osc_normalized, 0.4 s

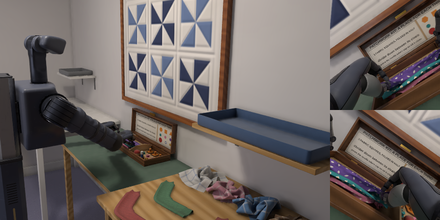R 611 189 56, 61 15 -78, 78 6 62, 0, tips 15 39 124, 17 53 125, 7 44 65, -10 42 58, -21 41 53. L 608 376 60, 60 -17 -78, -78 8 -62, 0, tips 16 -40 123, 17 -54 124, 6 -45 63, -10 -43 56, -22 -41 51. Base. Camera -282 -1462 705, 55 80 -23, 82 -57 1

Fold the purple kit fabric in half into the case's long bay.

[-0.007, -0.002, 0.005, 0.000, 0.000, 0.000, 0.81, -0.002, -0.101, 0.015, -0.016, 0.108, 0.015, -0.006, -0.006, 0.045, 0.005, -0.013, 0.026, -0.004, -0.006, 0.026, 0.000, 0.001, 0.004, 0.000, 0.000, 0.000, 0.82, -0.013, 0.135, 0.033, -0.024, -0.126, 0.034, 0.000, 0.005, 0.053, 0.001, 0.018, 0.051, 0.000, 0.013, 0.034, 0.000, 0.000, 0.000]
